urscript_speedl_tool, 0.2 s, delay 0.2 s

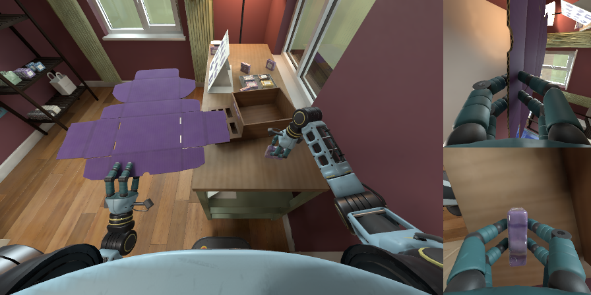R 251 566 382, -17 98 3, 18 0 98, 20, tips 19 -18 130, 19 19 131, -19 19 130, -19 -18 131. L -301 410 218, 0 -50 87, -5 87 50, 0, tips 19 7 130, 19 -6 130, -19 -6 130, -19 7 130. Base. Head 0 54. Camera 1476, 0 81 58, 100 0 0

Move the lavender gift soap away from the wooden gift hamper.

speedl(in_tool([-0.180, 0.025, 0.003, -0.06, -0.02, 0.24]), a=5) # right
rq_move(242) # right
set_thumb([0.000, 0.000, 0.000]) # right
set_index([0.000, 0.000, 0.000]) # right
set_middle([0.000, 0.000, 0.000]) # right
set_ring([0.000, 0.000, 0.000]) # right
speedl(in_tool([0.225, 0.025, -0.081, 0.01, 0.12, -0.06]), a=5) # left
rq_move(255) # left
set_thumb([0.000, 0.000, 0.000]) # left
set_index([0.000, 0.000, 0.000]) # left
set_middle([0.000, 0.000, 0.000]) # left
set_ring([0.000, 0.000, 0.000]) # left
set_base([0.000, 0.000, 0.00])
set_head([0.00, 0.00])
